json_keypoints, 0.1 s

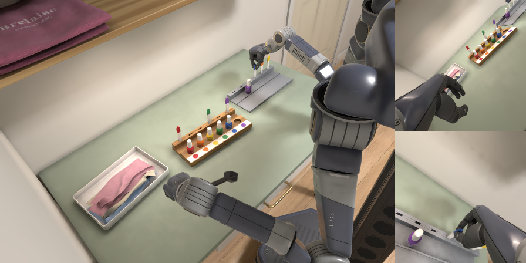R 535 -442 97, 9 -3 -100, 93 -36 9, 0, tips 15 40 124, 16 54 125, 7 44 68, -10 40 60, -21 40 54. L 394 348 158, 8 -4 -100, -86 50 -9, 21, tips 15 -28 124, 23 -65 125, 6 -65 125, -10 -40 66, -21 -39 59. Base. Camera 64 702 895, 43 -57 -70, -84 -53 -8
{"right": {"points": [524.8, -438.6, 216.3, 525.8, -438.4, 95.9, 544.4, -445.6, 97.7], "thumb": [14.9, 40.3, 123.9], "index": [16.3, 54.3, 125.2], "middle": [6.6, 44.0, 67.5], "ring": [-9.7, 40.1, 59.7], "little": [-20.9, 40.1, 54.0]}, "left": {"points": [384.4, 353.1, 277.4, 375.7, 358.7, 156.1, 411.5, 338.1, 159.7], "thumb": [14.8, -28.4, 123.9], "index": [23.5, -64.7, 125.2], "middle": [6.2, -64.8, 125.1], "ring": [-9.8, -40.0, 66.1], "little": [-21.5, -39.1, 59.4]}, "base": [0.0, 0.0, 0.000]}

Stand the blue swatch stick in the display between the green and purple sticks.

{"right": {"points": [525.0, -439.2, 223.7, 526.0, -439.0, 103.3, 544.6, -446.2, 105.1], "thumb": [18.0, 60.0, 115.5], "index": [20.4, 34.7, 116.7], "middle": [6.6, 44.0, 64.5], "ring": [-9.7, 41.1, 56.7], "little": [-20.9, 40.1, 52.0]}, "left": {"points": [384.5, 353.4, 277.4, 375.7, 358.8, 156.0, 411.6, 338.2, 159.6], "thumb": [14.6, -28.4, 124.3], "index": [23.6, -65.5, 125.1], "middle": [6.2, -65.4, 125.0], "ring": [-9.8, -39.9, 66.2], "little": [-20.9, -39.4, 58.7]}}
